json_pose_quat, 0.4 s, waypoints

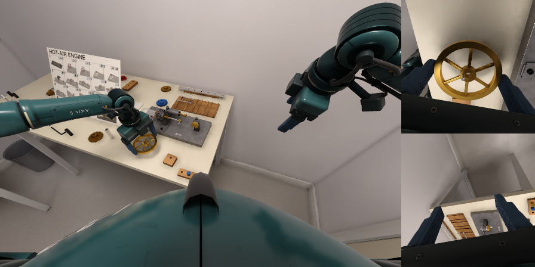R 405 -231 285, 31 -1 -95, -85 44 -28, 81. L 480 229 58, -2 -7 -100, 84 -54 2, 99. Base. Head 0 50. Camera 107 0 561, 64 0 -77, 0 -100 0
{"right": {"position": [0.405, -0.231, 0.285], "rotation": [0.129, -0.521, 0.839, -0.088], "gripper": 0.081}, "left": {"position": [0.480, 0.229, 0.058], "rotation": [0.027, 0.877, 0.479, -0.024], "gripper": 0.099}, "base": [0.000, 0.000, 0.000], "head": [0.001, 0.874]}

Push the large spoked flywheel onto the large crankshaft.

{"right": {"position": [0.416, -0.130, 0.246], "rotation": [0.196, -0.547, 0.802, -0.138], "gripper": 0.110}, "left": {"position": [0.477, 0.186, 0.108], "rotation": [0.106, 0.747, 0.640, -0.146], "gripper": 0.089}, "head": [0.014, 0.868]}
